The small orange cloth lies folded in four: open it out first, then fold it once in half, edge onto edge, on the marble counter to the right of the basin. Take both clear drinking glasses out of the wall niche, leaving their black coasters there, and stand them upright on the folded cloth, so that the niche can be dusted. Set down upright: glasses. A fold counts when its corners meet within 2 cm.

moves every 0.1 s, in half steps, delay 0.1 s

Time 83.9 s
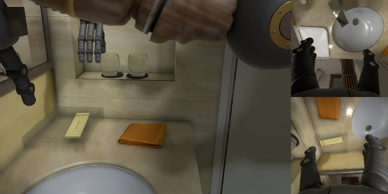C519 R463532443500600500493500400126t500425645i523574647m500574647r477574647e543502437 L454532325500600500507500600126t500576645i523426647m500426647r477426647e535502319

hold
Ri500503499r500503499 L500498500
Ri500511495r500511495
Ri500520489r500520489
Ri500519489r500519489
Ri500516489r500516489
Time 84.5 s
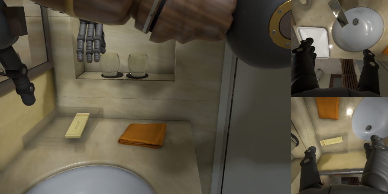C519 R463532443500600500493500400126t500425645i523588640m500574647r477588640e543502437 L454532325500600500507500600126t500576645i523426647m500426647r477426647e535502319

R502498501i500511491r500511491
Ri500507494r500507494
hold
Rt500501500m500499500
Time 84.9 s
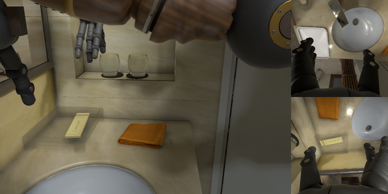C519 R463532443500600500493500400126t500424645i523601630m500574647r477601630e543502437 L454532325500600500507500600126t500576645i523426647m500426647r477426647e535502319

R504504501500506500500t500509500m500491500
R510512503500516500500t500512500m500488500
R515520505500526500500t500511500m500489500 L502500501
R519528506500534500500t500509499m500490499
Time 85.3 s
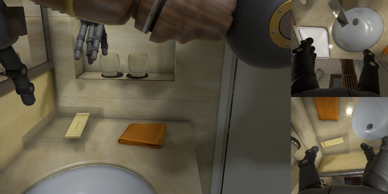C519 R464533443500600500484500401112t500434646i523602629m500563647r477602629e544504437 L454532325500600500507500600126t500576645i523426647m500426647r477426647e535502319

R520532508500538500500t500507499m500489499
R522534509500538500500t500506500m500489500
R522532509500540500500t500507500m500488499
R522532509500540500500t500507500m500487494
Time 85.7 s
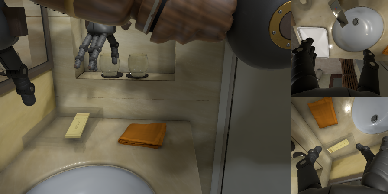C519 R469541445500600500456500410091t500442645i523602629m500550647r477602629e549510438 L454532325500600500507500600126t500576645i523426647m500426647r477426647e535503319

R522534509500540500500t500508500m500488490
R522534509500540500500t500509500m500487486
R522532509500540500500t500509498m500489490
R522532509500538500500t500509494m500490494
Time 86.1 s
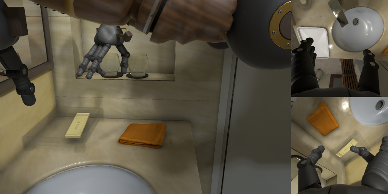C519 R473549447500600500430500428064t500450645i523602629m500532634r477602629e554516440 L454532325500600500507500600126t500576645i523426647m500426647r477426647e535503319

R523534507500538500500t500510491m500492498
R522534509500540500500t500510488
R522534509500540500500t500512489
R522532509500540500500t500509492m500499500
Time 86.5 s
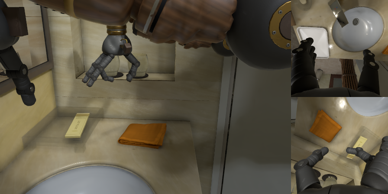C519 R478556449500600500412500453042t500464635i523602629m500523631r477602629e560522441 L454532325500600500507500600126t500576645i523426647m500426647r477426647e535503319

R523532507500540500500t500507496
R521534507500540500500t500506499
R520534508500540500500t500497503m500496499
R522534509500540500500t500503501m500500499
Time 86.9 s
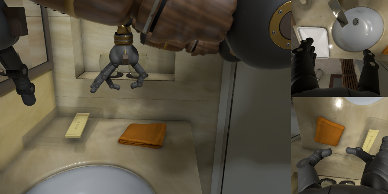C519 R483564451500600500402500482032t500473629i523602629m500523631r477602629e565526442 L454532325500600500507500600126t500576645i523426647m500426647r477426647e535503319

R524538510500538500500m500501500
R526540510500534500500t500504499
R526544510500528500500
R524546510500522500500
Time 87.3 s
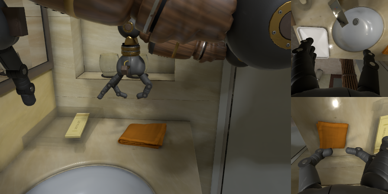C519 R488573453500600500401500511030t500475629i523602629m500523630r477602629e571530444 L454532325500600500507500600126t500576645i523426647m500426647r477426647e535503319

R522546509500514500500
R522546509500506500500
R522548509500502500500
R522546509
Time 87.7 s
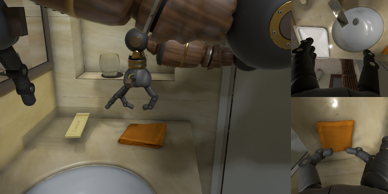C519 R493584455500600500402500520030t500475629i523602629m500523630r477602629e578534445 L454532325500600500507500600126t500576645i523426647m500426647r477426647e535503319

R521542507
R517536505
R511526504
hold
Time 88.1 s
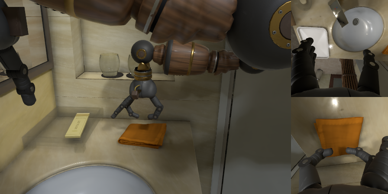C519 R498593456500600500402500520030t500475629i523602629m500523630r477602629e582536446 L454532325500600500507500600126t500576645i523426647m500426647r477426647e535503319

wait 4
R502498501
hold
hold
R500502500
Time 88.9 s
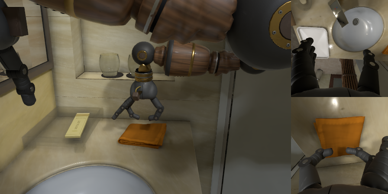C519 R498593456500600500402500520030t500475629i523602629m500523630r477602629e583536446 L454532325500600500507500600126t500576645i523426647m500426647r477426647e535503319

R502520501
R502538501500502500500
R502544501
R501536503
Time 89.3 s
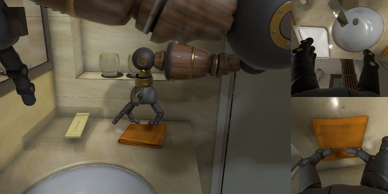C519 R498599457500600500402500521030t500475629i523602629m500523630r477602629e583536446 L454532325500600500507500600126t500576645i523426647m500426647r477426647e535503319

R501520503
hold
hold
hold
R501500498
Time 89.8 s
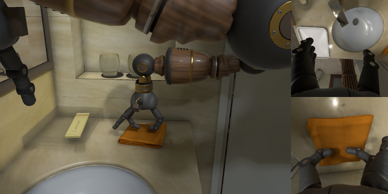C519 R498603457500600500402500521030t500475629i523602629m500523630r477602629e583536446 L454532325500600500507500600126t500576645i523426647m500426647r477426647e535503319

R501504498
R500508500
R500510500
R500510500
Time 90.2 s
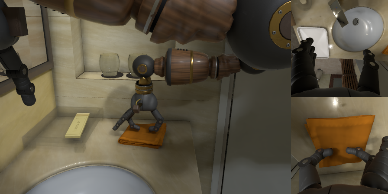C519 R498604457500600500402500521030t500475629i523602629m500523630r477602629e583536446 L454532325500600500507500600126t500576645i523426647m500426647r477426647e535503319

R500510500
R500510500
R502510501
R502510501
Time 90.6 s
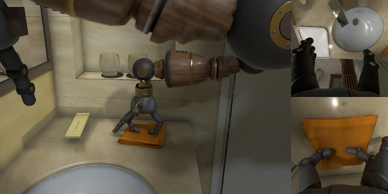C519 R498607457500600500402500521030t500475629i523602629m500523630r477602629e582536446 L454532325500600500507500600126t500576645i523426647m500426647r477426647e535503319

R500510500
R500510500
R502512501
R500500500
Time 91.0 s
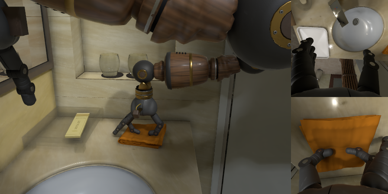C519 R498608457500600500402500521029t500476628i523602629m500522630r477602629e582536445 L454532325500600500507500600126t500576645i523426647m500426647r477426647e535502319

hold
Rm500501502
hold
Rt500499501
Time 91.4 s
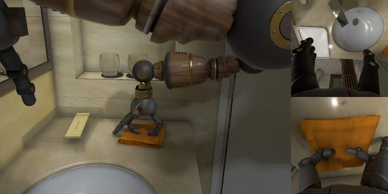C519 R498608457500600500402500521029t500476629i523602629m500522630r477602629e582536445 L454532325500600500507500600126t500576645i523426647m500426647r477426647e535503319

hold
R503502499
R512502487498496499500
R522502476496494501500
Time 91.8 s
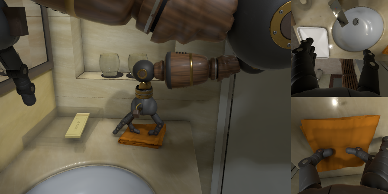C519 R498608457500600500402500520029t500476629i523602629m500523631r477602629e582536445 L454532325500600500507500600126t500576645i523426647m500426647r477426647e535503319

R531502468494492500500
R534502465494492500500
R534502465494492500500m500501501
R532502466493490502500
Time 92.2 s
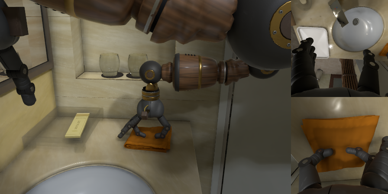C519 R504608449499600496401500515029t500476629i523602629m500523631r477602629e588539443 L454532325500600500507500600126t500576645i523426647m500426647r477426647e535502319

R532502466491490501500
R532502464492492500500m500501500
R532502464494490500500
R532502464494490500500
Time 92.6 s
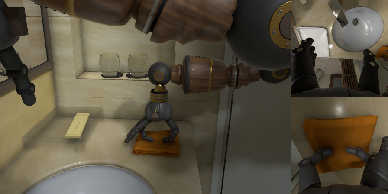C519 R511608442498600490400499507030t500476629i523602629m500523631r477602629e596542440 L454532325500600500507500600126t500576645i523426647m500426647r477426647e535502319

R528502469494492500500
R522502476496494501500
R515500486
hold
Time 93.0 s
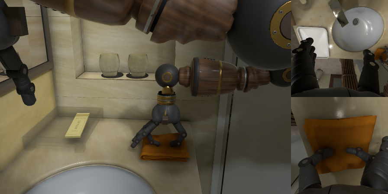C519 R516608435498599487400499502030t500476629i523602629m500523631r477602629e602544437 L454532325500600500507500600126t500576645i523426647m500426647r477426647e535502319

Rt500498500
hold
R500500500t500498501
R500488500
R502474501t500499501
R511470505499500504500
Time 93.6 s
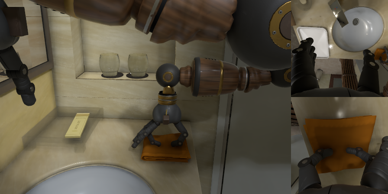C519 R516607435499599487400499502031t500475629i523602629m500523631r477602629e602544436 L454532325500600500507500600126t500576645i523426647m500426647r477426647e535503319

R522472511499502510500t500501500m500499500
R534480519501506517500
R540488525502506521500
R544494526499506523500
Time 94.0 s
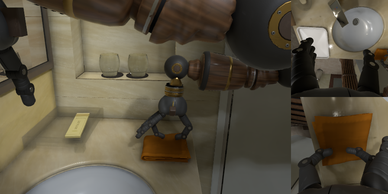C519 R520601438491599487400491504031t500475629i523602629m500523631r477602629e611545439 L454532325500600500507500600126t500576645i523426647m500426647r477426647e535502319

R544494526499506525500
R537496522500506521500
R528496517500504515500
R516498509501502509500
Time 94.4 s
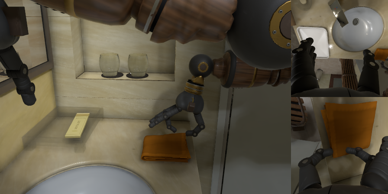C519 R529599443473596488404474509030t500475629i523602629m500523631r477602629e631544447 L454532325500600500507500600126t500576645i523426647m500426647r477426647e535502319

hold
R500498500500500500500
hold
R500500500
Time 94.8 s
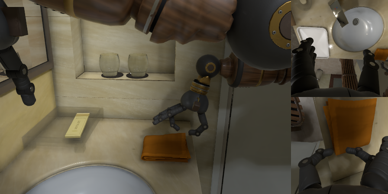C519 R531599444469595489405470509030t500475629i523602629m500523631r477602629e635543449 L454532325500600500507500600126t500576645i523426647m500426647r477426647e535502319

hold
hold
hold
hold
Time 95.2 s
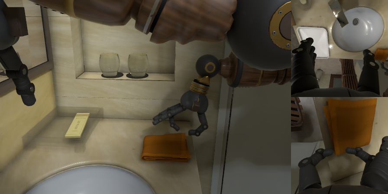C519 R531599444470595489405471509030t500475629i523602629m500523631r477602629e635543449 L454532325500600500507500600126t500576645i523426647m500426647r477426647e535503319

R499514502
R498526506
R499528504
R499522502
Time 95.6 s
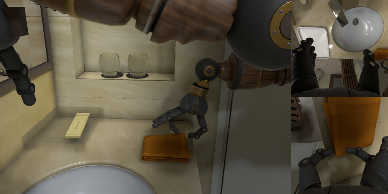C519 R531603445470595488405471509030t500475629i523602629m500523631r477602629e634543449 L454532325500600500507500600126t500576645i523426647m500426647r477426647e535503319

R502512501
R502502501
hold
hold
R500502500
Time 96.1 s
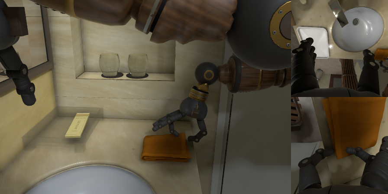C519 R531605445470595489405471509030t500475629i523602629m500523631r477602629e634543448 L454532325500600500507500600126t500576645i523426647m500426647r477426647e535503319

R500506500
R500510500
R500510500
R500510500
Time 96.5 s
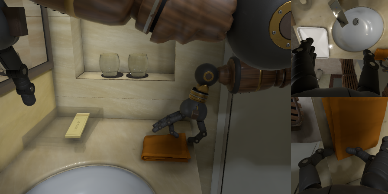C519 R531607445470595489405471509030t500475629i523602629m500523631r477602629e634543448 L454532325500600500507500600126t500576645i523426647m500426647r477426647e535503319

R500510500
R500500500
hold
hold
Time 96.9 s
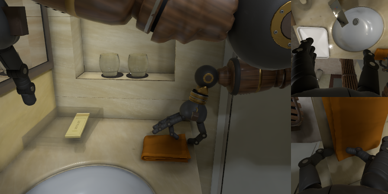C519 R531608445470595489405471509029t500476629i523602629m500523631r477602629e633543448 L455532325500600500507500600126t500576645i523426647m500426647r477426647e535502319

hold
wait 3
Rm500499500
R500500500500502500500t500504500m500495500
Rm500495500
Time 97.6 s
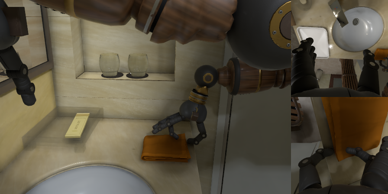C519 R531608445470595489405471509029t500476629i523602629m500523631r477602629e634543448 L454532325500600500507500600126t500576645i523426647m500426647r477426647e535503319

R498498499t500504500m500495500
Rt500504500m500494500
R498498499m500494500
R496498499t500503499m500494499
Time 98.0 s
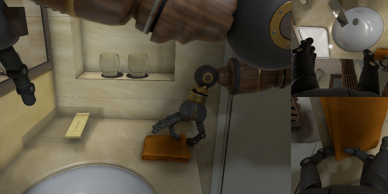C519 R531608445470595489405471510020t500479629i523602629m500517631r477602629e633543448 L454532325500600500507500600126t500576645i523426647m500426647r477426647e535503319

R496496501t500504499m500494499
R496496501t500504500m500495500
Rt500504500m500495500
R498498499t500504500m500495500
